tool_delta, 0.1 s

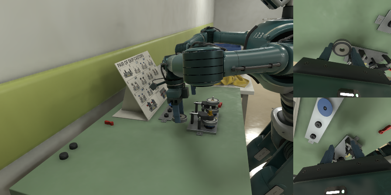R 188 339 986, 11 98 -18, 86 0 51, 53. L 113 356 768, 12 99 -5, 34 1 94, 56. Base. Camera 1290, -1 34 94, 100 4 0

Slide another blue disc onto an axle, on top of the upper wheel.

R553483511502512510500 L457529475500499500490 B500500500
